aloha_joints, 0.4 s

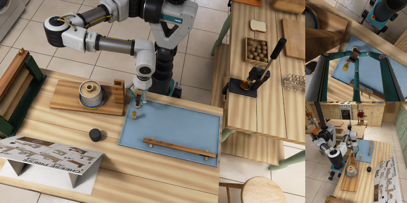R joints 104 35 -94 138 97 -89 8, 403 -50 95, 1 -6 -100, -6 100 -6, 20, tips 0 -21 199, 11 9 197, -10 9 197. Torso joints 290. Base. Camera 934 81 1079, -48 -6 -88, -26 96 8
[1.822, 0.615, -1.632, 2.404, 1.688, -1.554, 0.148, 0.11, 0.000, -0.021, 0.199, 0.011, 0.009, 0.197, -0.010, 0.009, 0.197, 0.290, 0.000, 0.000, 0.000]

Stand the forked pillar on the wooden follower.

[2.003, 0.690, -1.457, 2.452, 2.001, -1.637, 0.132, 0.03, 0.000, -0.008, 0.195, 0.008, -0.001, 0.195, -0.007, -0.002, 0.195, 0.288, 0.000, 0.000, 0.000]
